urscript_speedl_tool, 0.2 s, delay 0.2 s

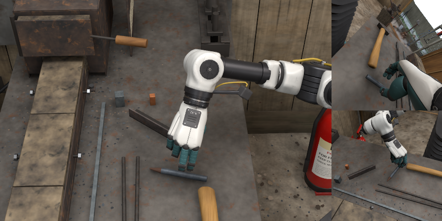R 35 983 858, -13 99 4, -25 0 -97, 30, tips 15 24 125, 24 69 125, 6 70 125, -10 40 66, -21 39 60. Camera 1048, -1 69 72, 100 2 0

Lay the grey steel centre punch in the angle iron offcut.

speedl(in_tool([-0.019, 0.008, 0.068, -0.04, 0.24, 0.01]), a=5)
rq_move(175)
set_thumb([0.000, 0.000, 0.000])
set_index([0.000, 0.000, 0.000])
set_middle([0.000, 0.000, 0.000])
set_ring([0.000, 0.000, 0.000])
set_little([0.000, 0.000, 0.000])
